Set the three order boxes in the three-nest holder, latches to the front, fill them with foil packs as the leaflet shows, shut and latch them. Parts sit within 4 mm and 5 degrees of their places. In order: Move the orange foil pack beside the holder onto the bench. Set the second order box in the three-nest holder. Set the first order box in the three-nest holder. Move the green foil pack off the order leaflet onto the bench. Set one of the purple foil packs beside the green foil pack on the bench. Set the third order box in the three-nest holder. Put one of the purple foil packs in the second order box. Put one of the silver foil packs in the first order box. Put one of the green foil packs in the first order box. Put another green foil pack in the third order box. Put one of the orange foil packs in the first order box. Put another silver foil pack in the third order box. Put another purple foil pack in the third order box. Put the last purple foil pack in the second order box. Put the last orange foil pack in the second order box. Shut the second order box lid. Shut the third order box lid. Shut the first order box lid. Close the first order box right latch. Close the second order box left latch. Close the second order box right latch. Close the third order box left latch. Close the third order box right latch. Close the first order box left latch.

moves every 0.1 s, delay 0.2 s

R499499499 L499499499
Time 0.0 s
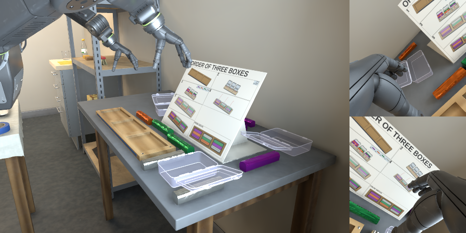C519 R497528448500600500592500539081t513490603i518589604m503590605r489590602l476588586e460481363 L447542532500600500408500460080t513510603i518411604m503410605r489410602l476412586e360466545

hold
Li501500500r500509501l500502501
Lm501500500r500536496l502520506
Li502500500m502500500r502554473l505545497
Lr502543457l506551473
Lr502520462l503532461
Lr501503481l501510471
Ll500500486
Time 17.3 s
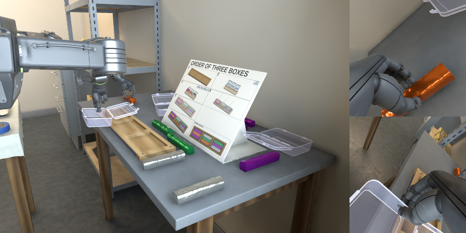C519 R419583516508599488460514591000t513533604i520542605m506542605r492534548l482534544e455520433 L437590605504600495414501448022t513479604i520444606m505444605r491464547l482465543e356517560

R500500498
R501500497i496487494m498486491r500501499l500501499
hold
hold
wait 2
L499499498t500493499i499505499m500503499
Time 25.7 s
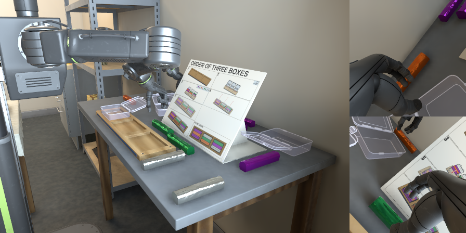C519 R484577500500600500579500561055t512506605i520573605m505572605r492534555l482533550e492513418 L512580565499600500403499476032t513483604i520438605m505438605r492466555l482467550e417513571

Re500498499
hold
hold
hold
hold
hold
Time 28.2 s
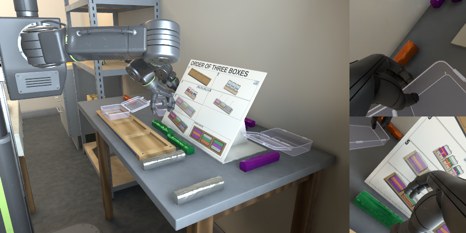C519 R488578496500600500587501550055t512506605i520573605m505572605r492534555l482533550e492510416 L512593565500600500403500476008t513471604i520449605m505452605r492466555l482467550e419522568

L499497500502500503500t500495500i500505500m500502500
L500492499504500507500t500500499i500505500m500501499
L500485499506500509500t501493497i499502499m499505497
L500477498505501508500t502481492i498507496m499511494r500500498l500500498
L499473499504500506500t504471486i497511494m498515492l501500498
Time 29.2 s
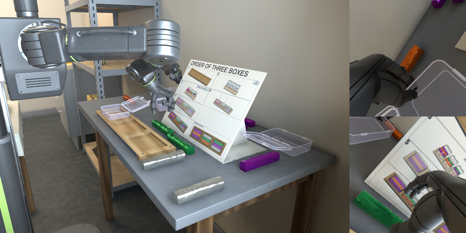C519 R488578496499600500587501550055t512506605i520573605m505572605r492534555l482533550e492510416 L512584565490599506403491476000t513466604i521457604m506457605r492466552l483467548e422516565

hold
Lr500500498l500499498
R499502500t500503500i500497500m500497500
R499516500t500505500i500494500m500495500
R498531499e501516506 Lt503471484r500499499l500499499
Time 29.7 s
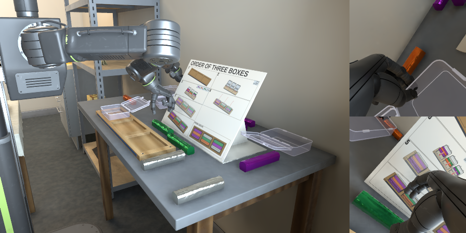C519 R488578496499600500587501550054t512506605i520573605m505572605r492534555l482533550e492510416 L512582565489599506403491476000t513466604i520457604m505457605r492467549l482466544e422514565

R498539499t500505500i500495500m500495500e501521507 L498499500
R498536499t500504500i500495500m500495500e500521507
R499524499t500504500i500495500m500495500e500514504
Rt500504500i500495500m500495500 Lr500499499
R499504500t500504500i500495500m500496500
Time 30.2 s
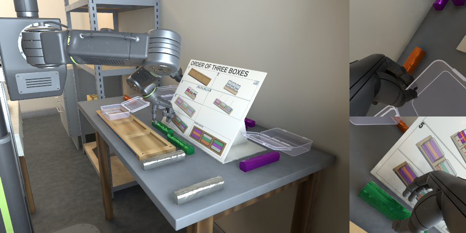C519 R488590496499600499587501550039t512512605i520564605m505564605r492534555l482533550e492515418 L512582565489599506403491476000t513466604i520457604m505457605r492466548l482465543e422514565

Rt500504500i500495500m500496500
Rt500504500i500496500m500496500
Rt500505500i500495500m500496500
Rt500505500i500495500m500496500
R499498499t500500499i500501500m500495500
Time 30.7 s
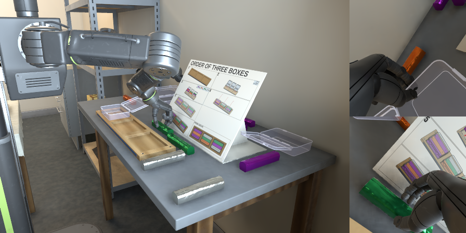C519 R488592496500600500587501550027t513518605i520557605m505558605r492534555l482533550e492517419 L512582565489599506403491476000t513466604i520457604m505457605r492465547l482465543e422514565

R499487499t500504499i500498499m500499499
R499474499t501511498i499496499m500497499r500500498l500500498
R501461498500499499500t501517496i499493498m500495497l501500498
R504451495500497499500i499493498r500500497e498470483
R510442489500494500500t501515496i499491498m500493497l501500498e494463472
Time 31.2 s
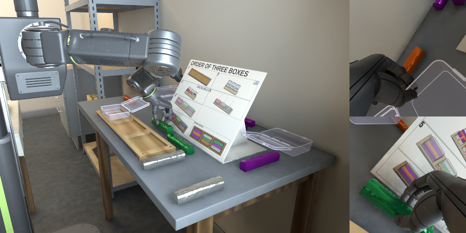C519 R488587496500600500587501550024t513520604i520556605m505556605r492534554l482533549e492516418 L512582565489599506403491476000t513466604i520457604m505457605r492465547l482465543e422514565

R518436481500490500500r500500498
R527440471500487500500r500500498l500500498
R535448464500484500500m499493498r500500498l500500498
R534461465500484500500
R528471471501486500500r500500498l500500498
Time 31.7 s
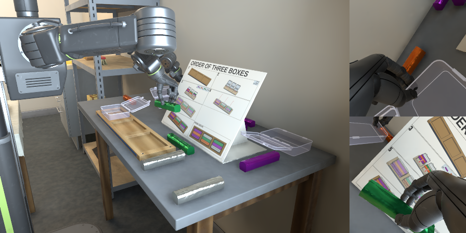C519 R494565489500600500581500559022t512521604i520555605m506556605r492534551l483533546e489503405 L512582565489599506403491476000t513466604i520457604m505457605r492465547l482465543e422514565

R517483482
R508491491
Rr499501498l500501499
hold
hold
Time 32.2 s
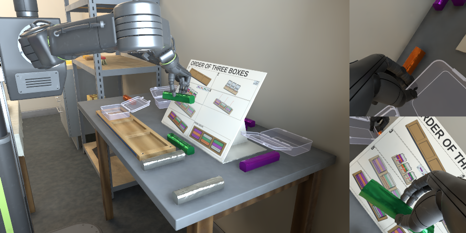C519 R504556480500600501571500570022t512521604i520555605m505556605r492534549l482533544e482501388 L512582565489599506403491476000t513466604i520457604m505457605r492465547l482465543e422514565

hold
L499485497
L497470494
L489452487500503500500
L477443481500506501500
L460446475499512501500e468462527
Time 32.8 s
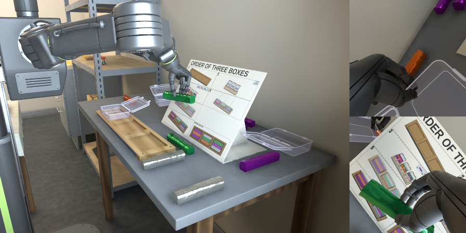C519 R504556480500600500571500570022t512521604i520555605m505556605r491535548l482534544e482501388 L512577564490599506403491476000t513466604i520457604m505457605r492465547l482465543e422512566

L445455471499517502500t502471484r499499499e460465531
L434467467498522502500e454471532
L429477465498524503500
L428486461498525504500
L428493457499525504500
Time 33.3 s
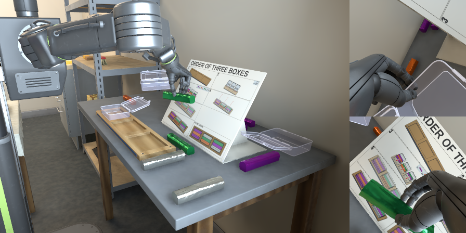C519 R504556480500600501571500570022t512521604i520555605m505556605r491535548l482534544e482501388 L495559553491599508401491495000t512466604i520457604m505457605r491464547l482465543e409498576

L431499452499526504500e470495515
L436504447499526504500e481498509
L444511441499527504500e496501502
L454518435499528504500e511504496
L467525430499529504500e530508486
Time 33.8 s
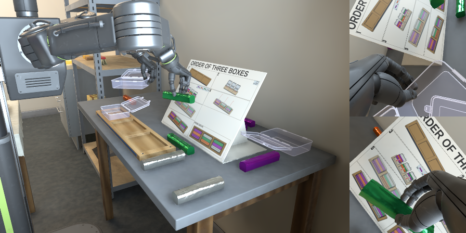C519 R504556480500600500571500570022t512521604i520555605m505556605r491535548l482534544e482501388 L468558535490599511405487529000t512466604i520457604m505457605r491464547l482465543e394494584

L480531428500530504500e544513478
L495535427500530504500e556517467
L505538428500530503500e559522460
L514540431500529503500e559526453
L518539435500528502500e553529451
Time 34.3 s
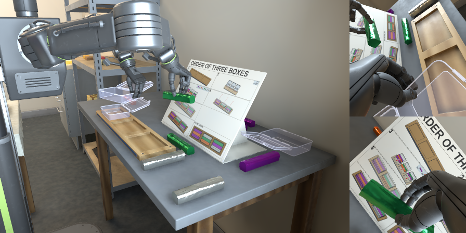C519 R504556480500600500571500570022t512521604i520555605m505556605r491535548l482534544e482501388 L459568508491598516425483564000t512466604i520457604m505457605r491464547l482465543e405497579

L518533446500523501500e543525454
L514526458500518501500e531522463
L509516474499511500500
hold
hold
